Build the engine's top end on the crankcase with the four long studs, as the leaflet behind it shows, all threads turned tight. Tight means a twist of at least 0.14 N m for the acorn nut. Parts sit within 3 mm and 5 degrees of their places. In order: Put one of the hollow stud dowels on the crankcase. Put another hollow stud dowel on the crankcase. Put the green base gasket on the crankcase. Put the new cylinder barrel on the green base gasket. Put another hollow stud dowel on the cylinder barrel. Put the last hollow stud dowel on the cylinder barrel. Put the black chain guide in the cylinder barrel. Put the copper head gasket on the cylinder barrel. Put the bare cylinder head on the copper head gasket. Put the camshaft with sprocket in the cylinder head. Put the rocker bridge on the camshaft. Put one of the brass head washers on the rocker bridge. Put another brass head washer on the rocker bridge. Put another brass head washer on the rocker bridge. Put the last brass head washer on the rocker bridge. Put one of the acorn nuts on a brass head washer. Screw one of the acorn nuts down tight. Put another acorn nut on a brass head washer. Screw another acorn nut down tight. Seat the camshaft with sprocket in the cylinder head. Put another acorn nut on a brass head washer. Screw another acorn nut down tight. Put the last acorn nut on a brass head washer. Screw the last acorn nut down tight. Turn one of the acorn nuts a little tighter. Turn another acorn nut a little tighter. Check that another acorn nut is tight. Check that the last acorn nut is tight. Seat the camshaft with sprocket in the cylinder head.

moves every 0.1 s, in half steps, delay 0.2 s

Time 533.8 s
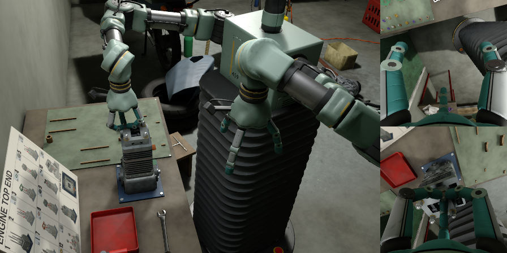C540 R453686473500600500566500575008t500489631i510506632m489507632e444623543 L536647410500600500449500586142t500582647i571459647m429459647e595610380

hold
hold
hold
hold
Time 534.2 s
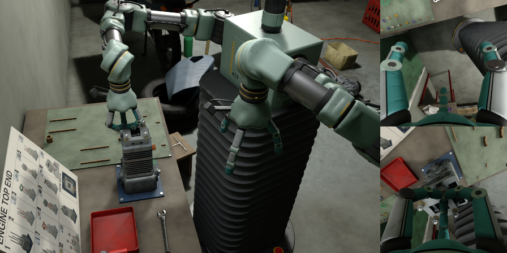C540 R453686473500600501570500572008t500489631i510506632m489506632e444623543 L536647410500600500448500586142t500582647i571459647m429459647e595610380

R502496502498508500500
R501496504498518500500
R501496504500524500500
R501496504500522500500
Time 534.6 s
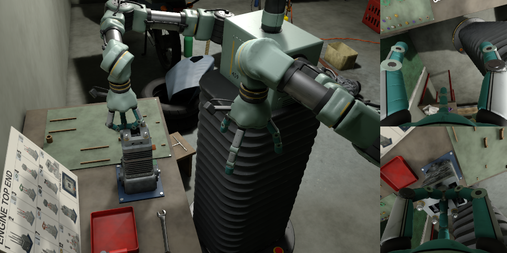C540 R453686473500600500570500571008t500489631i510506632m489506632e444623543 L536647410500600500449500586142t500582647i571459647m429459647e595610380

R502496502500516500500
hold
hold
hold
